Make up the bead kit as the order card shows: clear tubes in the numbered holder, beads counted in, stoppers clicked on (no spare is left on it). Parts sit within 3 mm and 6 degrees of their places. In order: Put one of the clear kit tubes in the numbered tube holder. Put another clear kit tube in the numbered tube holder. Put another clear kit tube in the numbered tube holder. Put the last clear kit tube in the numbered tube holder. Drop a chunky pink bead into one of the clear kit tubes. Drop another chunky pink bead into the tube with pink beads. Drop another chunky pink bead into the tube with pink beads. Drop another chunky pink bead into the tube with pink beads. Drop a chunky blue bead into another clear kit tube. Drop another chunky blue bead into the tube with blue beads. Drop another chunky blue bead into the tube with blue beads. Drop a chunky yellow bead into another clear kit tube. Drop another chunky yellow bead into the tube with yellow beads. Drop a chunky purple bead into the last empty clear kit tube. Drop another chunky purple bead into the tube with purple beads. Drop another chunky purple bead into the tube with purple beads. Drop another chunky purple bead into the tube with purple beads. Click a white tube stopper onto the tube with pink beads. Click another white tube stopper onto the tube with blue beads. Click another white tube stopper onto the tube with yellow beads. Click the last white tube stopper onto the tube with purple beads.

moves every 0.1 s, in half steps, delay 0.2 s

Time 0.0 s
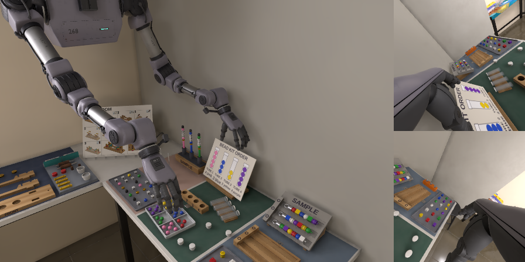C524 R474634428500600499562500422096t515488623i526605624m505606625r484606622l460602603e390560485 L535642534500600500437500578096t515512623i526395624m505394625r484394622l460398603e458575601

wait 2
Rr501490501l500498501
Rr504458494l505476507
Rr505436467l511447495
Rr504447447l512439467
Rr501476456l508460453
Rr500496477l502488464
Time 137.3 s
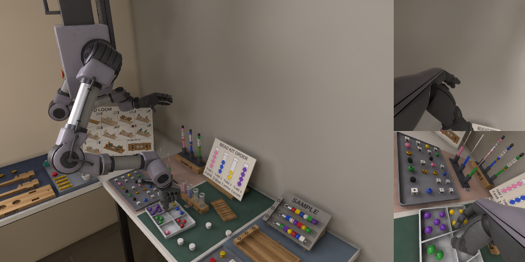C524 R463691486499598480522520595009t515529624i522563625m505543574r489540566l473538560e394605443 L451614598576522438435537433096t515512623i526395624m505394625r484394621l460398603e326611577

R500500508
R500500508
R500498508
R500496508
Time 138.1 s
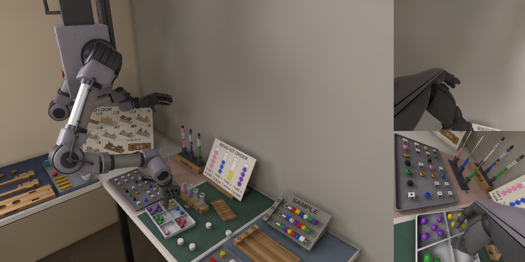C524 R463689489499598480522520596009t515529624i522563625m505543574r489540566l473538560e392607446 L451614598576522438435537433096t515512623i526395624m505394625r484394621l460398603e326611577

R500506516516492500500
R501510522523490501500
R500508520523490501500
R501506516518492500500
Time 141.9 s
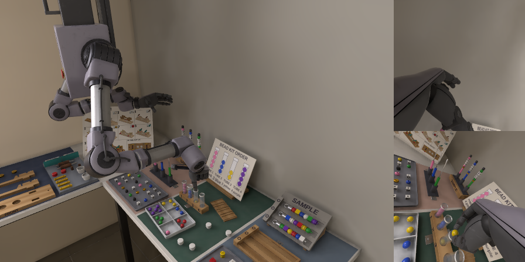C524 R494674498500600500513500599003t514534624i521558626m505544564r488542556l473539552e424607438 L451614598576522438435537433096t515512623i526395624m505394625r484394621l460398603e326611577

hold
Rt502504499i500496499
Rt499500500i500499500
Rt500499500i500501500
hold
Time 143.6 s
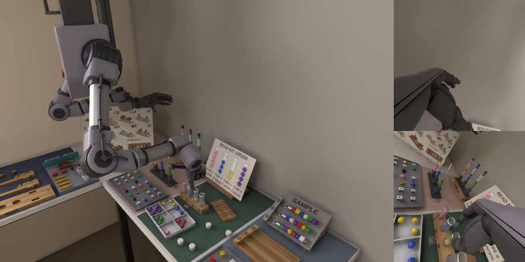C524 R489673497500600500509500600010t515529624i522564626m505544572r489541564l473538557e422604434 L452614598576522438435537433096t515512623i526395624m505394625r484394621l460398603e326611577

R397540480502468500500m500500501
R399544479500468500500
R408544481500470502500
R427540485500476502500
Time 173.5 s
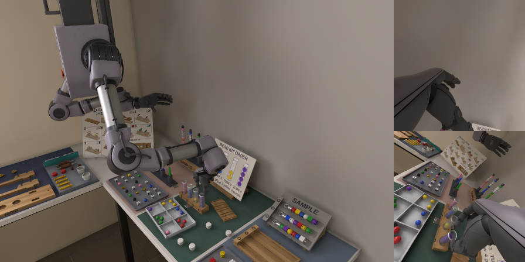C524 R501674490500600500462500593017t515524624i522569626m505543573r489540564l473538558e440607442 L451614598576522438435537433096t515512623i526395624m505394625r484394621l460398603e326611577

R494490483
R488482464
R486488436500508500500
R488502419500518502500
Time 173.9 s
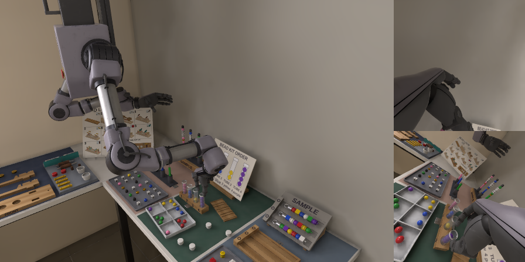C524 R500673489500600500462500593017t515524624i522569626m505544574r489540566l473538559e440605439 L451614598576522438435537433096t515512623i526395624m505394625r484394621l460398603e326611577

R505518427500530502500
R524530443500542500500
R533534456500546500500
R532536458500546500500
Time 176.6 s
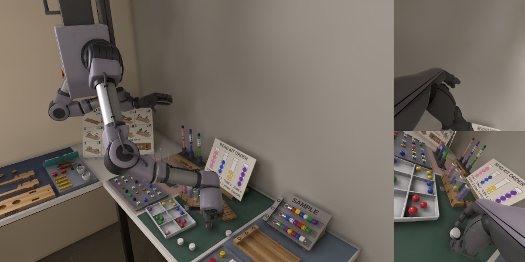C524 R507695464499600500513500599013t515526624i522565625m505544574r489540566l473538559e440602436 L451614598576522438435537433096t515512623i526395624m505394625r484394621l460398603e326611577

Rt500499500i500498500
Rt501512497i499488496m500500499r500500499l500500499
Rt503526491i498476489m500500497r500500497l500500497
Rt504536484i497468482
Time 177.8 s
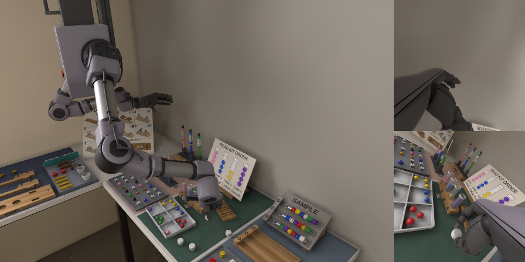C524 R505684467500600500513500599004t509532623i521559625m505544567r489540559l473538554e437594426 L451614598576522438435537434096t515512623i526395624m505394625r484394621l460398603e326611577

R418470604502496502500t513534484m500500497r500501498l500501498
R427472604500496500500
R439480605
R462490605500498500500
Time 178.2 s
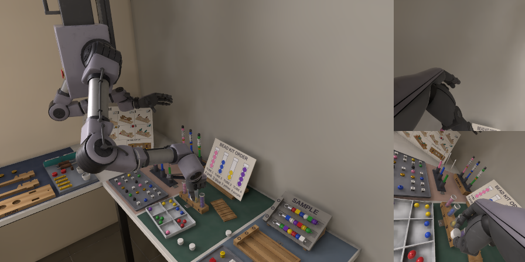C524 R489674486500600500511500599005t512531623i522559625m505544564r488542557l472539552e426593423 L451614598576522438435537433096t515512623i526395624m505394625r484394621l460398603e326611577

R488502597
R508510572
R510510547
R506506525
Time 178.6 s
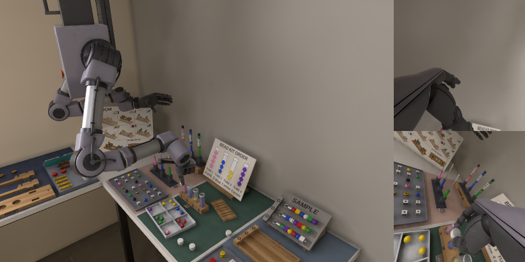C524 R480672508500600500510500600005t512531624i522559625m505544563r488542556l472540551e410611445 L451614598576522438435537433096t515512623i526395624m505394625r484394621l460398603e326611577

R502502510
hold
Rt512535484i498466480m500501500r500501500
hold
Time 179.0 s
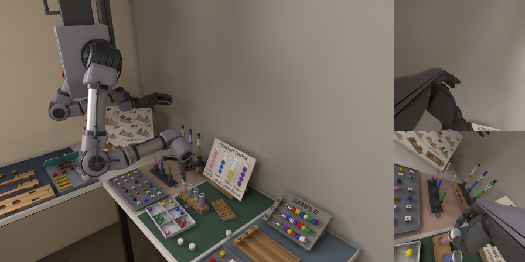C524 R481673514500600500510500600005t512531624i522559625m505544563r488542556l472540551e409617457 L451614598576522438435537433096t515512623i526395624m505394625r484394621l460398603e326611577

R500502500
R500504502
R500508502
R500510500t506536483
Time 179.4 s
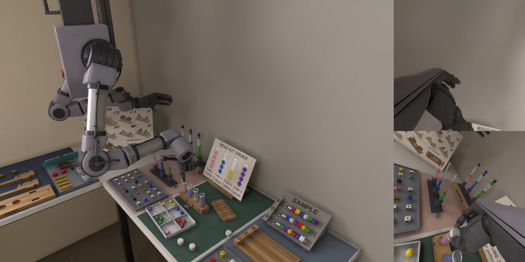C524 R481673514500600500510500600007t517530624i522559625m505545563r488543556l472540551e409617457 L451614598576522438435537433096t515512623i526395624m505394625r484394621l460398603e326611577

R500510500
R500510500
R500510500
R498514498
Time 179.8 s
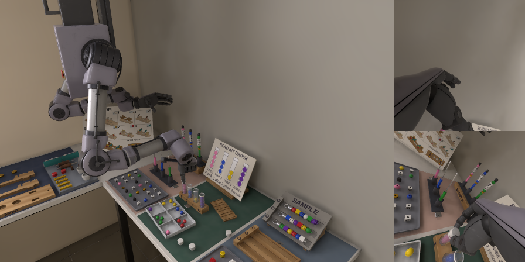C524 R481675515500600500510500600007t517530624i522559625m505545563r488543556l472540551e409617458 L451614598576522438435537433096t515512623i526395624m505394625r484394621l460398603e326611577

R495518497
R493520497
R491524496t503535484i497467481
R491528496
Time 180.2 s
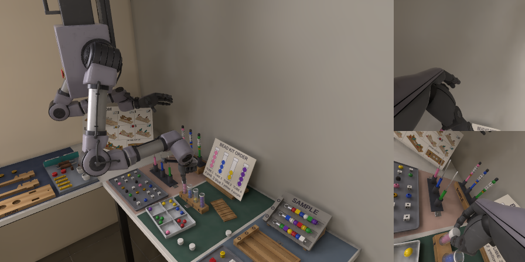C524 R482676515501600500510500600007t516530624i522559625m505545563r488543556l472540551e409617458 L452614598576522438435537433096t515512623i526395624m505394625r484394621l460398603e326611577

R498500500500500500500
hold
R502498500
hold
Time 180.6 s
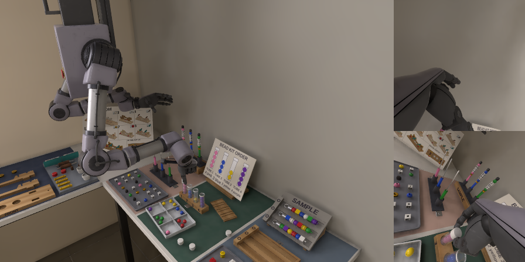C524 R481676515500600500510500600005t509532623i521559625m505545563r488543556l472540551e409618458 L452614598576522438435537433096t515512623i526395624m505394625r484394621l460398603e326611577

Rt513534485
hold
hold
hold
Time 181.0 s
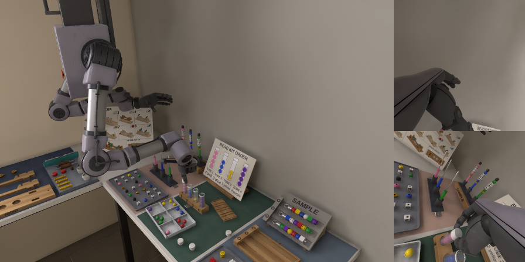C524 R481676515500600500510500600005t508532623i521558625m505545563r488543556l472540551e409618458 L451614598576522438435537433096t515512623i526395624m505394625r484394621l460398603e326611577

Rt512532486i498470483
R500498498t506515496i499486494
Rt499500500i500500501
Rt499500500i500501500
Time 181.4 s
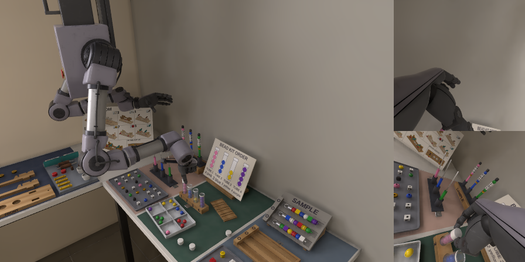C524 R481676515500600500510500600005t509532623i521559625m505545563r488543556l472540551e409617458 L451614598576522438435537433096t515512623i526395624m505394625r484394621l460398603e326611577

Rt500500499
Rt501500499i500500499
Rt501499500i500501500
Rt502495500i501505500m500500502r500499502l500499501
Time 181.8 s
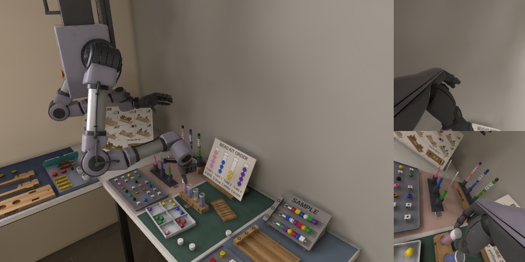C524 R481676515501600500510500600008t508530624i522561626m505545563r488543556l472540551e409617458 L451614598576522438435537433096t515512623i526395624m505394625r484394621l460398603e326611577

Rt505493501i501509500m500499506r500499505l500499504
Rt505495501i501507500m500500506r500497507l501498505
Rt504499501i500503500m500500506r500498507l500498505
R499486496m500500505l500499504
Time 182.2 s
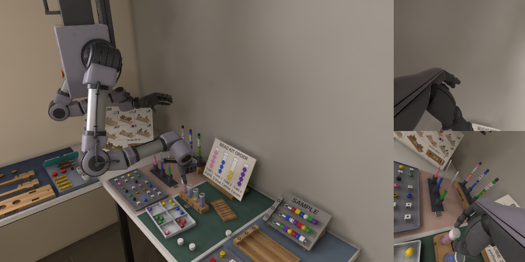C524 R481676515501600500510500600015t510525623i522565625m505544565r488542558l473539552e409617458 L451614598576522438435537433096t515512623i526395624m505394625r484394621l460398603e326611577

R497468486t501501500m500499505r500500503l500500503
R493472457
R485496421t501500500
R485512393500500502500l500500501
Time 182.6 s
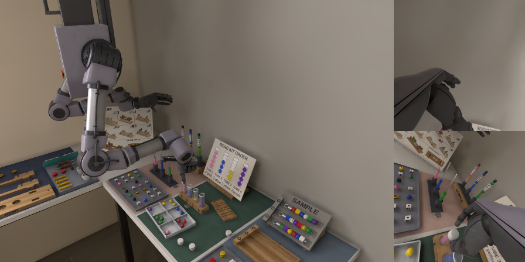C524 R481673513501600500510500600017t514524624i522568625m505544572r489540565l473537558e409616454 L451614598576522438435537434096t515512623i526395624m505394625r484394621l460398603e326611577

R490518381
R499518382500502500500
R503520383
R503520381500502500500
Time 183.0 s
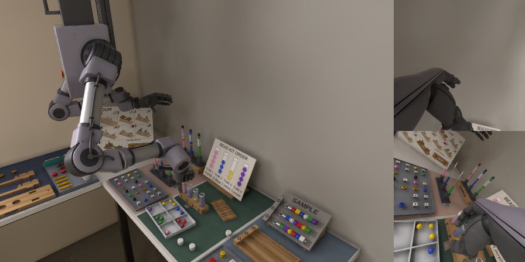C524 R479674493500600500510500600017t515524624i522568625m505543574r489540566l473538559e416597427 L451614598575522438435537434096t515512623i526395624m505394625r484394621l460398603e325611577

R504520378500502500500
R504520376500504500500
R505520382
R503528403500502500500
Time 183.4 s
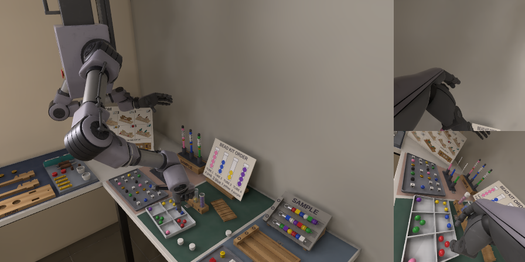C524 R479678467500600500511500599017t515524624i522568625m505543574r489540566l473538560e431573411 L451614598575522438435537434096t515512623i526395624m505394625r484394621l460398603e326611577

R503538430
R498540464
R497534486
R499522496
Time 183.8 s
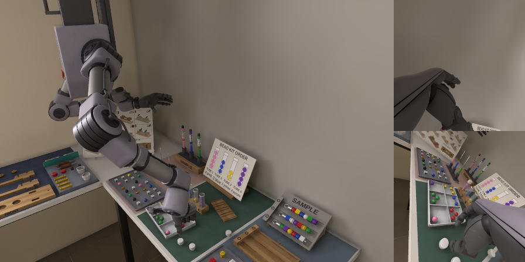C524 R481684446501600500513500599017t515524624i522568625m505543574r489540566l473538560e436569411 L452614598576522438435537433096t515512623i526395624m505394625r484394621l460398603e326611577

hold
hold
R500508500
R500516500
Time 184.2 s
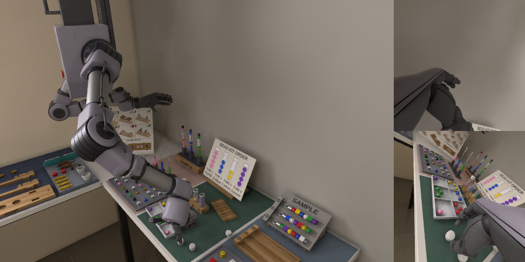C524 R480689444500600500513500599017t515524624i522568625m505543574r489540566l473538560e432576413 L451614598576522438435537433096t515512623i526395624m505394625r484394621l460398603e326611577

R498522502500502500500
R500522502
R500518500
R500512500
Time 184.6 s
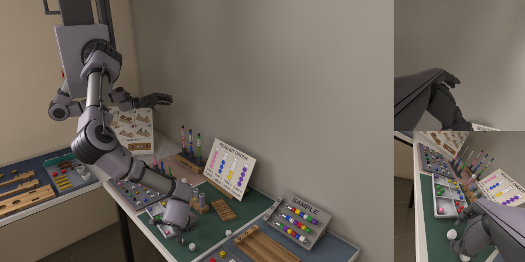C524 R480692444500600500513500599017t515524624i522568625m505543574r489540566l473538560e431580415 L451614598576522438435537433096t515512623i526395624m505394625r484394621l460398603e326611577

R500508500
hold
R500500500
hold
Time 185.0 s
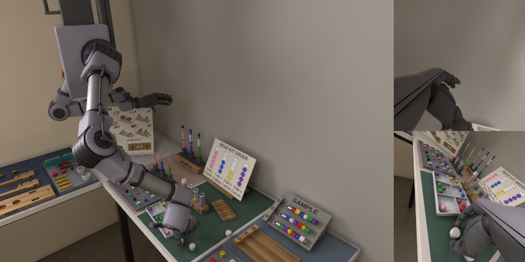C524 R480695444500600500514500599017t515524624i522568625m505543574r489540566l473538560e429584417 L451614598576522438435537433096t515512623i526395624m505394625r484394621l460398603e326611577

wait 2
Rt500503500i500498500
Rt500505500i500497500
Ri500497500
Rt500504500i500497500
Rt500504500i500497500
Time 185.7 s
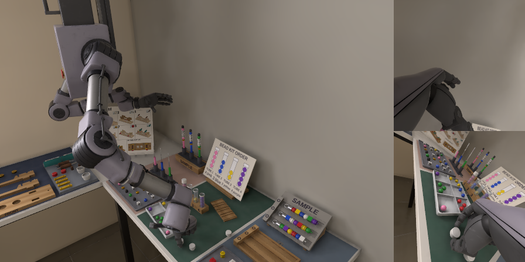C524 R480695444500600500514500599013t515527624i522566625m505543574r489540566l473538560e429584417 L451614598576522438435537433096t515512623i526395624m505394625r484394621l460398603e326611577

Rt500504500i500497500
Rt500504500i500496500
Rt501506498i500494498
Rt502520493i498481492m500500497r500500498l500500498
Rt504532485i498469484r500500497
